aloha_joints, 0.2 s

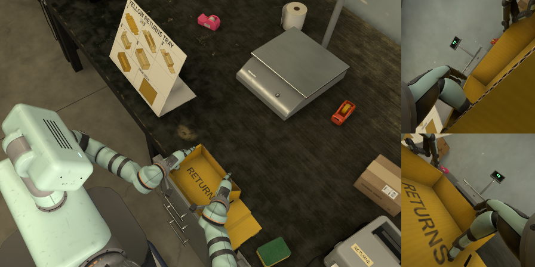R joints 41 43 -67 101 -1 -39 88, 498 -62 832, 37 29 -89, 79 41 46, 66, tips 12 -15 100, 13 90 103, 5 37 62. L joints 23 26 -59 110 -13 -100 107, 447 109 848, 56 20 -81, -81 -10 -58, 60, tips 13 11 103, 13 -89 104, 5 -34 60. Torso joints 280. Base. Camera 87 -472 2062, 32 44 -84, 81 -59 0
[0.400, 0.446, -1.029, 1.919, -0.225, -1.751, 1.868, 0.74, 0.013, 0.011, 0.103, 0.013, -0.089, 0.104, 0.005, -0.034, 0.060, 0.723, 0.755, -1.171, 1.771, -0.022, -0.681, 1.537, 0.81, 0.012, -0.015, 0.100, 0.013, 0.090, 0.103, 0.005, 0.037, 0.062, 0.280, 0.000, 0.000, 0.000]

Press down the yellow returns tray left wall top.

[0.406, 0.452, -1.041, 1.880, -0.242, -1.719, 1.896, 0.73, 0.012, 0.010, 0.103, 0.012, -0.089, 0.104, 0.005, -0.035, 0.071, 0.721, 0.751, -1.175, 1.743, -0.036, -0.649, 1.535, 0.63, 0.012, -0.014, 0.101, 0.015, 0.074, 0.107, 0.006, 0.037, 0.064, 0.279, 0.000, 0.000, 0.000]
